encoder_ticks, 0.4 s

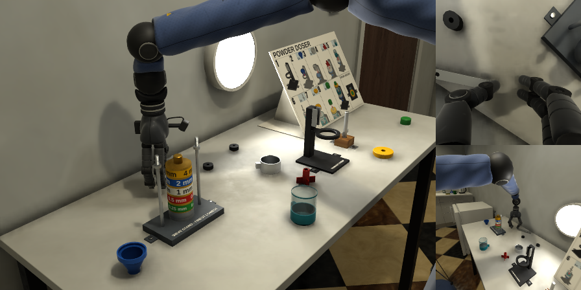R joints 100 12 -114 72 -72 16 16, 916 -26 36, 0 -1 -100, -69 72 -1, 35, tips 0 -28 177, 15 30 178, -15 29 178. Torso joints 620. Base. Camera -2 564 604, 69 -60 -41, -66 -75 -2
3190,2187,747,2863,1223,2225,2229,35,0,-28,177,15,30,178,-15,29,178,620,0,0,2048

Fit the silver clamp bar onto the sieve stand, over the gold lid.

3217,2182,706,2848,1249,2270,1990,37,0,-31,176,15,30,178,-15,29,178,620,0,0,2048
